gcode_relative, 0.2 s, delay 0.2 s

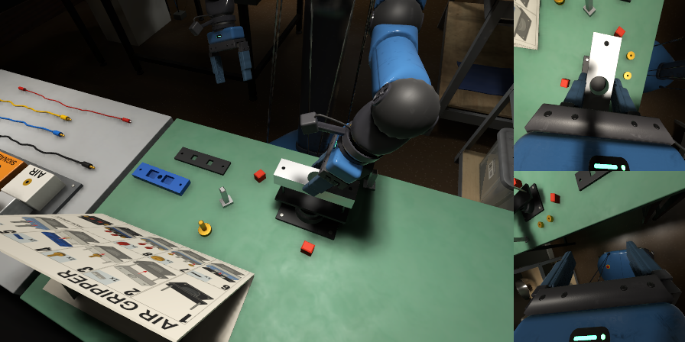R 336 -117 984, 38 31 -87, -1 -94 -34, 94. L 570 224 991, 3 -43 -90, -100 -8 0, 46. Base. Camera 878 301 1433, -49 -35 -80, -48 87 -8

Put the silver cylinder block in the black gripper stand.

T2 G91 G1 X0.0 Y0.9 Z-4.7 A0.0 B0.0 C0.0 S36.0
